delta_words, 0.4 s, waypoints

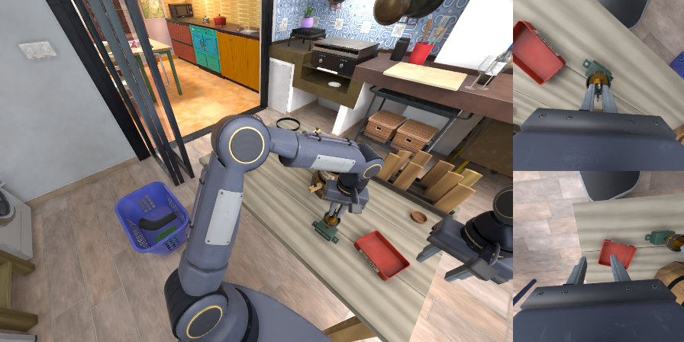R 405 448 150, 0 100 0, -68 0 74, 44. L 257 523 340, 0 100 0, -95 0 32, 13. Base. Camera 657, 0 70 71, 100 0 0

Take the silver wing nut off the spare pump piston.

R right 0 L up 2 ccw 15 close 13 B500500500
